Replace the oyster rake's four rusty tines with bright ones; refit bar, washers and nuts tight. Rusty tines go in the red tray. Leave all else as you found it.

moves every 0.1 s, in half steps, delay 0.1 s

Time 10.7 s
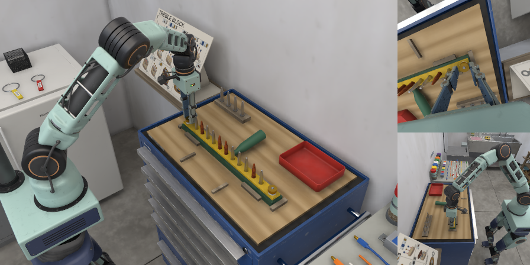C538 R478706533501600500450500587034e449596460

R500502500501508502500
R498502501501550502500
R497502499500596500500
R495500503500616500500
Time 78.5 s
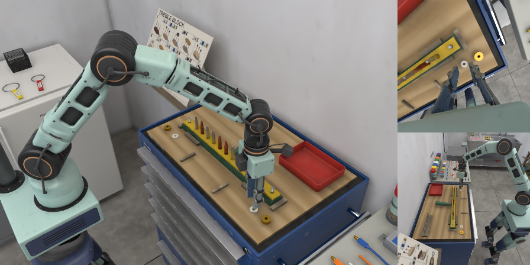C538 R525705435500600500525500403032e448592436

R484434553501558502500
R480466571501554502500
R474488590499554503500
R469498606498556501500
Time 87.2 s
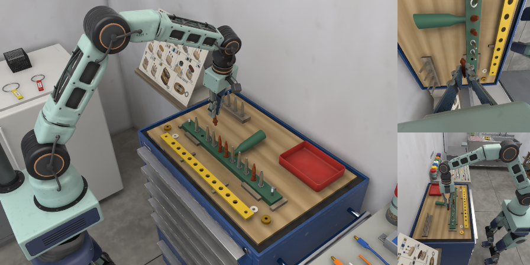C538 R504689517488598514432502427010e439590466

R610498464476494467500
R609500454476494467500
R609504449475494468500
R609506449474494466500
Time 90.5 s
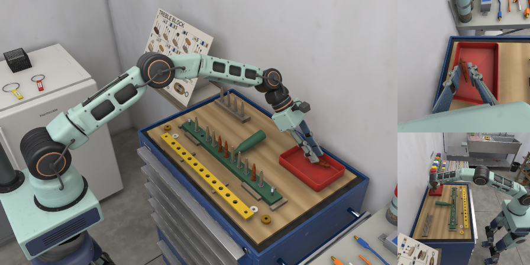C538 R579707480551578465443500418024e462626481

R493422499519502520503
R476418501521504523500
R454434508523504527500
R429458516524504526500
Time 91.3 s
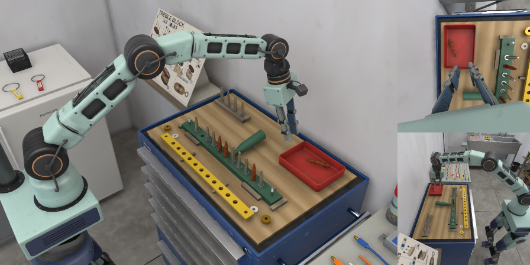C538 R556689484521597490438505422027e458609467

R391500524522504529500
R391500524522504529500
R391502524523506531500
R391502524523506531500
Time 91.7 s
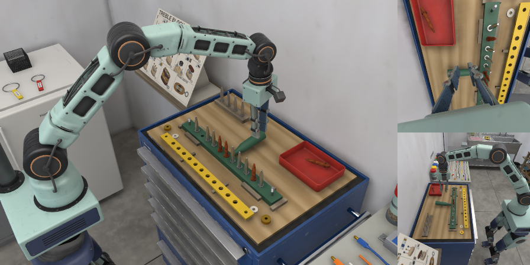C538 R532689489501600506434505425027e451598460

R394502521520504530500
R404506520518504527500
R420514519515504524500
R445528510511502517500
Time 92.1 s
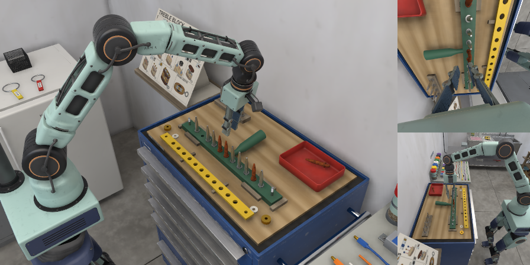C538 R509690494480596521430502428027e445591454

R470542506505502511500
R488554504503502505500
R498558501
R502546499
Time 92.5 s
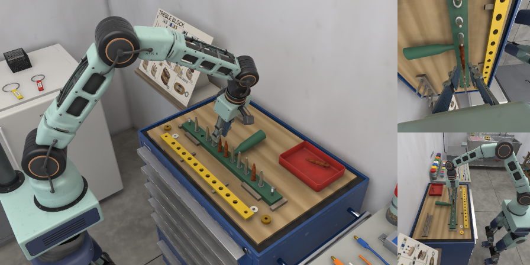C538 R505699495476594524430500429027e447592454

R499528498
R499512498
hold
hold
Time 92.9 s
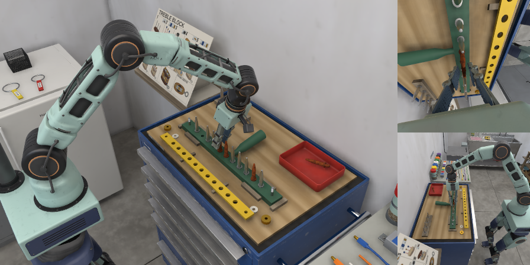C538 R505704495476594524430500429027e449595454

R500500500500500500473
hold
hold
hold
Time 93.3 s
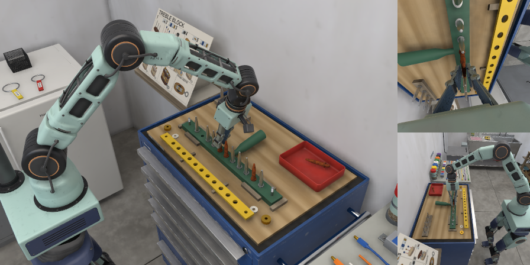C538 R505704495476594524430500429011e449595454

hold
hold
hold
hold
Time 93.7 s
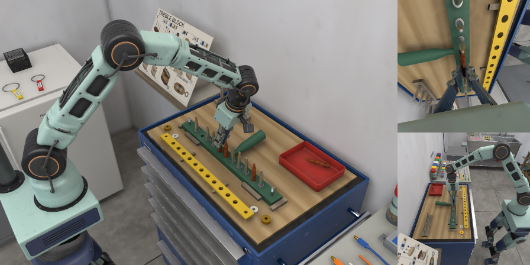C538 R505704495476594524430500429010e449595454

R500486500
R503470501
R507448501497500499500
R516436505495500496500
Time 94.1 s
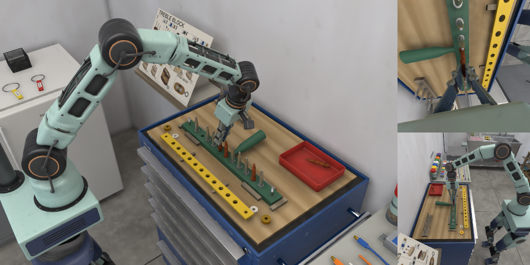C538 R505700495476594524430500429010e449594454

R542444512489500488500
R570462518481500480500
R589482511473500473500
R596492498468500469500
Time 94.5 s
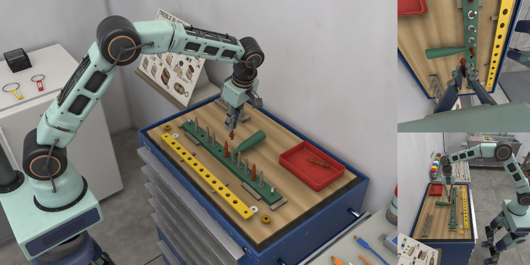C538 R516690498486598514430500429010e447593458

R598496486469500466500
R598500477469500466500
R596506469469500466500
R595510467469500466500
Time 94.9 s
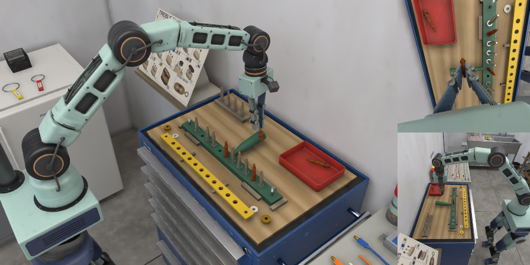C538 R540689493512598488430500429010e451602470

R597518462468500467500
R600526458468500467500
R596536455471500470500
R589538455475500472500
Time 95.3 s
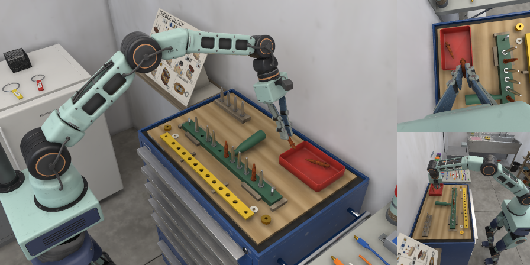C538 R561694485533588466430499429010e456615479

R574536460479498477500
R561530469484498481500
R540520477489500488500
R522514486494500492500
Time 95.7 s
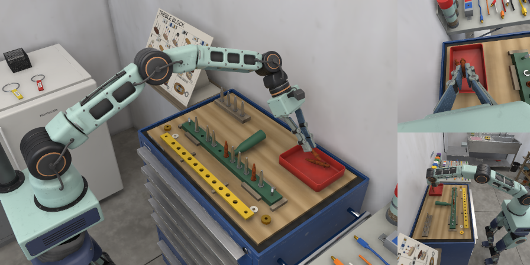C538 R573699479544579457430500428010e460624482

R511506490
hold
hold
hold
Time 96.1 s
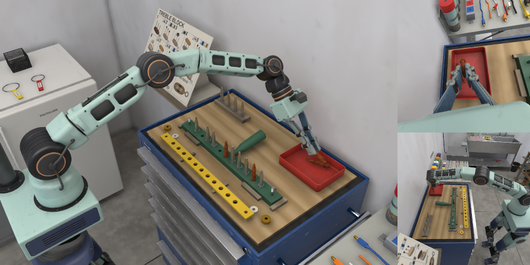C538 R575700478546577455430500428010e461627482

R498510501
R500522500
R500536500
R501540502
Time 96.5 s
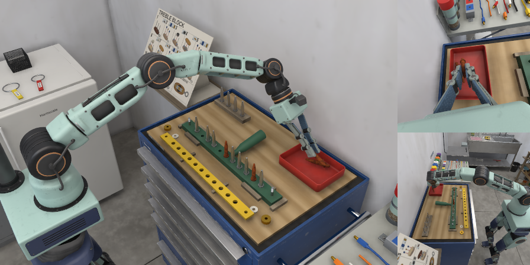C538 R575705478546577455430500428010e462629483

R501534502
R500520500500500500513
R498510501
hold
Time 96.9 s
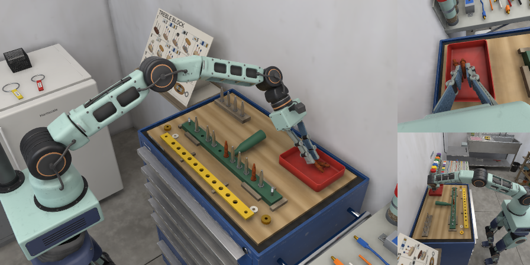C538 R575710478546577455430500428023e463631483

R500500500
hold
hold
hold
R500486500502500504500
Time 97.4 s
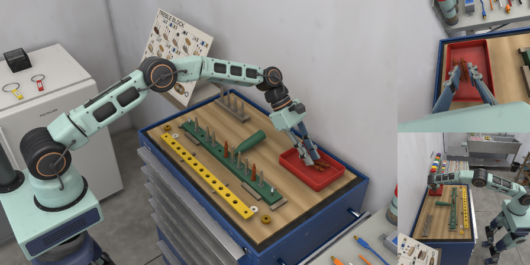C538 R575710478546577455430500428024e463631483

R500468500506500508500
R498440496514500513500
R491420496522500520503
R472418498526500525500
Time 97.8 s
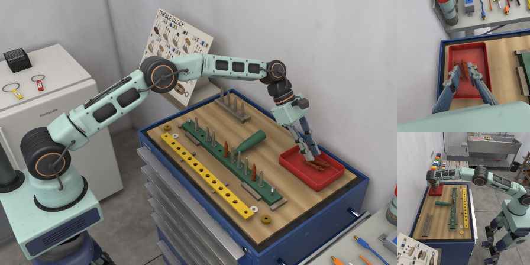C538 R575704478542581459430500428024e464629479

R451434505528500528500
R424460514528500528500
R404484518528500528500
R391494520528500528500
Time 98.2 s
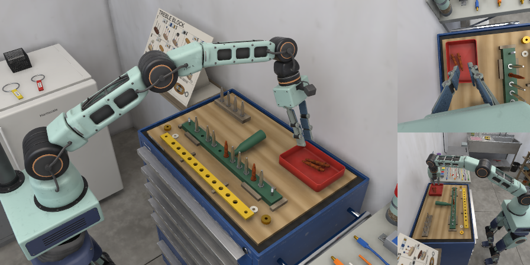C538 R565690479524594477430501429027e464619469

R389498521527500531500e465432453
R387500521527500531500
R387500520529500530500
R387500520529500530500
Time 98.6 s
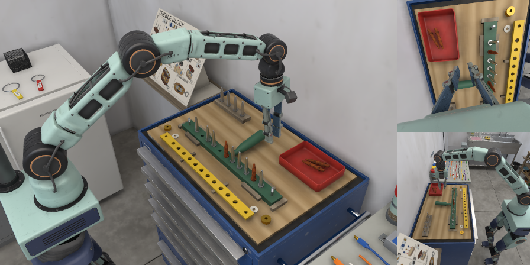C538 R542689483504600497430501429027e456603460

R390502518527498531500
R401506517525498528500
R413512515522500525500
R438526511516500519500
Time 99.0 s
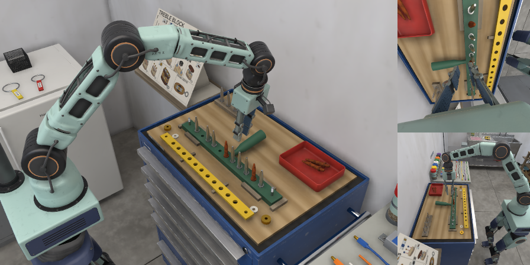C538 R516690487482597519430501428027e448593451

R467542506508500512500
R487556502
R496558500501500502500
R498546501
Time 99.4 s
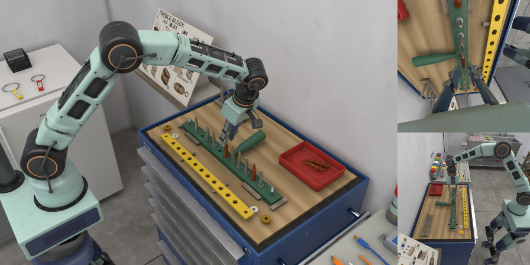C538 R510699488476594524430500429027e451595450

R500530500
hold
hold
R500500500500500500473
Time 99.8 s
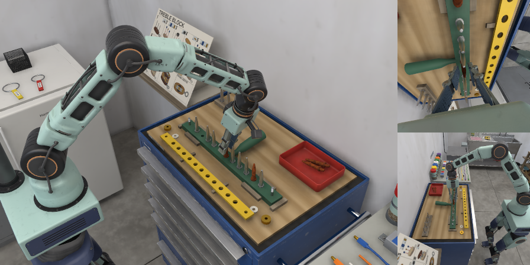C538 R510705488476594524430500428027e452597450

hold
hold
hold
hold
